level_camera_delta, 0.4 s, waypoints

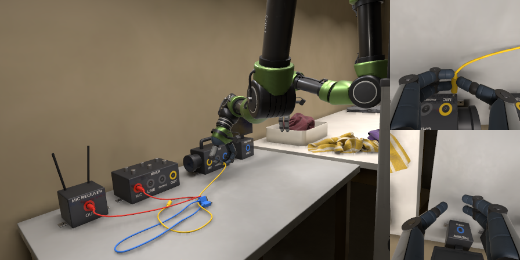R 393 233 1194, 0 100 0, -46 0 -89, 27, tips 0 -23 146, 12 21 146, -12 21 146. L 85 325 994, -1 100 2, -80 0 -60, 4, tips 0 11 126, 12 -9 130, -12 -11 129. Base. Camera 385, -1 18 98, 100 7 0

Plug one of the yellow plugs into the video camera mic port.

R500500500500501500501t500500500i500500500m500500500 L499516542499491499496t500490494i500509495m500510496 B500500499
